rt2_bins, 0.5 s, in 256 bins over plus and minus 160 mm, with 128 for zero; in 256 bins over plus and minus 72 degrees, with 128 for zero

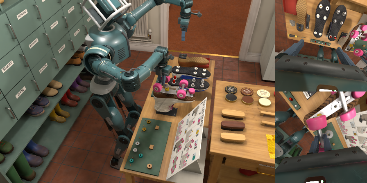R 390 -119 296, 0 0 -100, 95 -32 0, 16. L 473 222 435, 0 0 -100, 0 -100 0, 110. Base. Camera 624 -1265 1257, -24 71 -66, 96 27 -7

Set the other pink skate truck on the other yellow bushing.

0 125 165 109 128 128 156 255 128 128 128 128 128 128 0 128 128 128
